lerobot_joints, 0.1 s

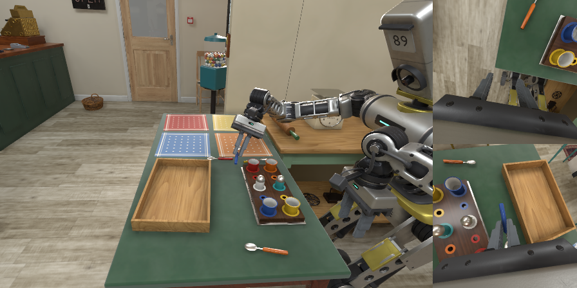R joints 67 29 -50 92 -112 81 -34, 561 -77 139, 38 44 -82, 93 -18 33, 10. L joints 90 66 -76 124 99 -102 59, 348 255 140, 0 0 -100, 0 -100 0, 50. Torso joints 286. Base. Camera 713 629 543, -9 -88 -46, -100 8 4
{"right_j1.pos": 66.8, "right_j2.pos": 29.5, "right_j3.pos": -50.2, "right_j4.pos": 91.6, "right_j5.pos": -111.9, "right_j6.pos": 81.4, "right_j7.pos": -34.3, "right_grip.pos": 9, "left_j1.pos": 90.3, "left_j2.pos": 66.2, "left_j3.pos": -75.5, "left_j4.pos": 124.3, "left_j5.pos": 98.9, "left_j6.pos": -102.1, "left_j7.pos": 58.9, "left_grip.pos": 45, "t1.pos": 285.8, "forward.pos": 0.0, "left.pos": 0.0, "turn_left.pos": 0.0}

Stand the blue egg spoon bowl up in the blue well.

{"right_j1.pos": 67.6, "right_j2.pos": 29.8, "right_j3.pos": -52.3, "right_j4.pos": 95.6, "right_j5.pos": -114.7, "right_j6.pos": 80.7, "right_j7.pos": -38.2, "right_grip.pos": 5, "left_j1.pos": 90.3, "left_j2.pos": 66.2, "left_j3.pos": -75.5, "left_j4.pos": 124.3, "left_j5.pos": 98.8, "left_j6.pos": -102.1, "left_j7.pos": 58.9, "left_grip.pos": 45, "t1.pos": 285.8, "forward.pos": 0.1, "left.pos": 0.0, "turn_left.pos": 0.0}
